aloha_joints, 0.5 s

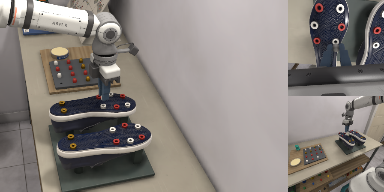R joints -3 7 99 0 74 -8, 516 24 967, 0 0 -100, 19 -98 1, 14. Torso joints 294. Base. Camera 281 -868 1663, 30 74 -60, 95 -31 10
[-0.055, 0.130, 1.721, -0.005, 1.287, -0.139, 0.13, 0.294, 0.000, 0.000, 0.000]

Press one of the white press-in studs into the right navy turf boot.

[-0.057, 0.139, 1.746, -0.006, 1.253, -0.136, 0.00, 0.294, 0.000, 0.000, 0.000]
